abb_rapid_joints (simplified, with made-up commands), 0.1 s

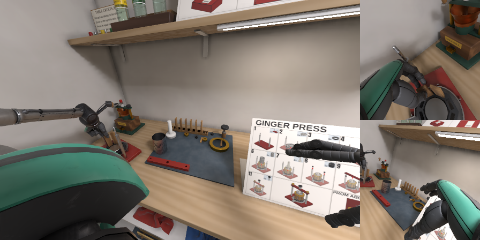R joints 69 65 -59 132 106 -30 0, 374 1 272, -4 64 -77, 49 68 54, 96, tips 15 -12 123, 21 106 124, 4 106 125, -13 107 122, -28 104 102. L joints 63 129 -86 97 72 -47 91, 171 773 121, 23 0 -97, 20 -98 5, 13, tips 15 -32 124, 24 -60 125, 6 -60 125, -10 -42 56, -22 -42 51. Torso joints 275. Base. Head 46 26. Camera 106 66 505, 58 64 -49, 71 -70 -7
T_ROB_R: MoveAbsJ [69.0,65.0,-59.4,131.9,106.4,-30.4,0.4], v10, fine, tool0;
T_ROB_R: g_MoveTo 96.0;
T_ROB_R: Set_thumb [14.9,-12.0,123.1];
T_ROB_R: Set_index [21.1,105.7,124.2];
T_ROB_R: Set_middle [4.0,106.3,125.3];
T_ROB_R: Set_ring [-12.5,106.7,121.6];
T_ROB_R: Set_little [-28.1,104.4,102.2];
T_ROB_L: MoveAbsJ [62.8,129.3,-86.3,96.6,71.9,-46.5,91.4], v10, fine, tool0;
T_ROB_L: g_MoveTo 13.1;
T_ROB_L: Set_thumb [14.5,-32.1,124.2];
T_ROB_L: Set_index [24.2,-60.2,125.0];
T_ROB_L: Set_middle [5.6,-60.2,125.0];
T_ROB_L: Set_ring [-10.1,-42.4,56.4];
T_ROB_L: Set_little [-22.1,-41.6,51.1];
Set_torso [274.9];
Set_base [0.0,0.0,0.0];
Set_head [45.8,25.9];

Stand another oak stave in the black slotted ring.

T_ROB_L: g_MoveTo 15.0;
T_ROB_L: Set_thumb [14.7,-32.3,124.2];
T_ROB_L: Set_index [24.2,-61.4,125.0];
T_ROB_L: Set_middle [6.1,-61.6,125.0];
T_ROB_L: Set_ring [-10.2,-41.0,61.4];
T_ROB_L: Set_little [-21.1,-40.1,55.1];
Set_head [45.6,25.8];
